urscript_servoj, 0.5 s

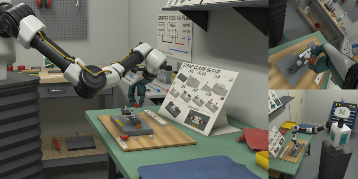R joints 24 42 88 78 -101 -69, 447 -381 126, 1 -1 -100, 21 98 -1, 23, tips 15 28 124, 24 67 125, 6 67 125, -11 43 56, -22 42 51. Torso joints 437. Base. Camera -741 -1287 481, 77 60 -19, 61 -79 0
servoj([0.4129, 0.7333, 1.5323, 1.3587, -1.7634, -1.2084])
rq_move(193)
set_thumb([0.015, 0.028, 0.124])
set_index([0.024, 0.067, 0.125])
set_middle([0.006, 0.067, 0.125])
set_ring([-0.011, 0.043, 0.056])
set_little([-0.022, 0.042, 0.051])
set_torso([0.437])
set_base([0.000, 0.000, 0.0000])

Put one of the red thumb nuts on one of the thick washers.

servoj([0.3377, 0.8161, 1.5600, 1.4710, -1.7892, -1.3212])
rq_move(232)
set_thumb([0.016, 0.041, 0.120])
set_index([0.023, 0.060, 0.123])
set_middle([0.006, 0.060, 0.122])
set_ring([-0.011, 0.043, 0.055])
set_little([-0.021, 0.041, 0.051])
set_base([0.000, 0.000, -0.0001])
